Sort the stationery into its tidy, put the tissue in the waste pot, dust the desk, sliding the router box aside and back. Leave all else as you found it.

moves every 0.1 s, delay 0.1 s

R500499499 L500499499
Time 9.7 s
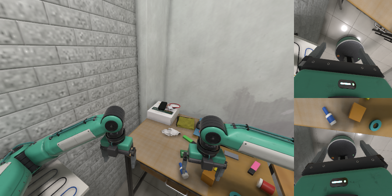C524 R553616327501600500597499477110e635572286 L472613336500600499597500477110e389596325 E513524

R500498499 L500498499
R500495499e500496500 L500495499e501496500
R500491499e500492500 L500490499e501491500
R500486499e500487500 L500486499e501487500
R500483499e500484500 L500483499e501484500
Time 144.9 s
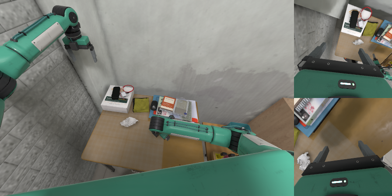C550 R521689334522596517566499425100e598631299 L414599399500600500600500495110e387559311 E492550

R449500526496510507500e450508516
R449500525496509506500e449505515
R448500526497509506500e448502514
R448500527497510507500e448499513
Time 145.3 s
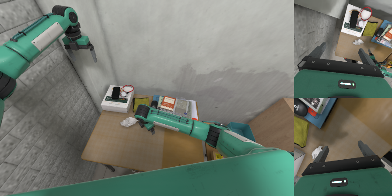C550 R500689345516598509554499416100e577634305 L414599399500600500600500495110e387558311 E492550

R449501527497510507500e448496512
R450501527498510507500e448492511
R452501526498509507500
R456502525498509506500
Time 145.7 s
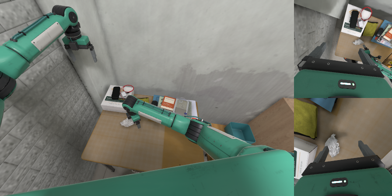C550 R478690357507600502542499409100e555631310 L414599399500600500600500495110e387559311 E492550

R466502521499507505500
R476502515500505504500
R487503509500503503500
R494502505501502502500
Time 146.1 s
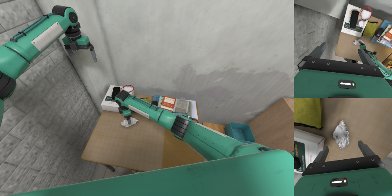C550 R467692364501600500534499406100e543627311 L414599399500600500600500495110e387559311 E492550

R498501503501502502500
R499501501
R500501500
hold
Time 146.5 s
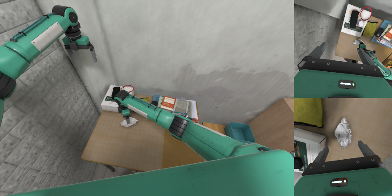C550 R465693365500600500532500405100e541627311 L414599399500600500600500495110e387559311 E492550

hold
R502499499
hold
hold
hold
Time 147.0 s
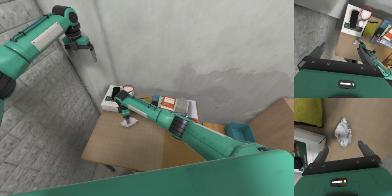C550 R466693365500600500532500405100e542627311 L414599399500600500600500495110e387559311 E492550

R503499499
hold
hold
hold
R503507499500501500500
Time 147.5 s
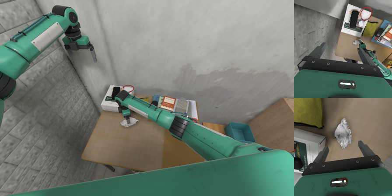C550 R466693365500600500532500405100e542627311 L414599399500600500600500495110e387559311 E492550

R506516499500503500500
R508526499500504500500
R509531499500505500500
R507530498e494501497
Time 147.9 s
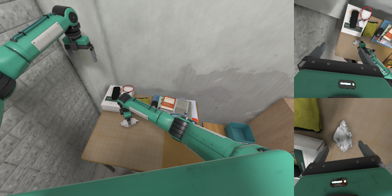C550 R469703365501600500527500404100e541629309 L414599399500600500600500495110e387559311 E492550

R504525499e492499499
R502519500e490498499
R501516499500501501500e489497498
R501508499
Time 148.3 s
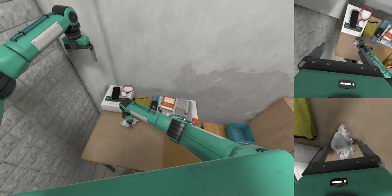C550 R470712365500600500526500403100e538629308 L414599399500600500600500495110e387558311 E492550

hold
hold
R501499499500500500460
R501499499500500500460
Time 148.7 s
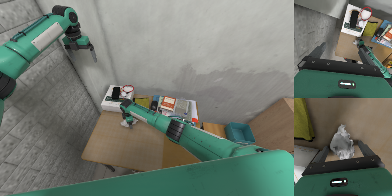C550 R470713365500600500526500403096e538629308 L414599399500600500600500495110e387559311 E492550

R501499499500500500460
R501498499501500500460
R501498499501500500490
R501499499500500500490
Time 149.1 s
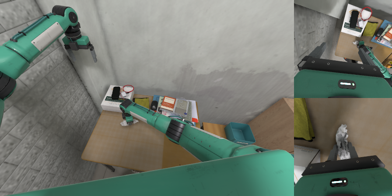C550 R470713365500600500526500403034e538629308 L414599399500600500600500495110e387559311 E492550

R502499499500500500490
R501499499500500500490
R501499499500500500490
R501499499500500500490
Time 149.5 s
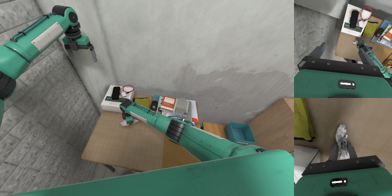C550 R470713365500600500526500403026e538629308 L414599399500600500600500495110e387559311 E492550

R501498499500500500490
R501498499500500500490
R501498499500500501492
R501499499500500501494
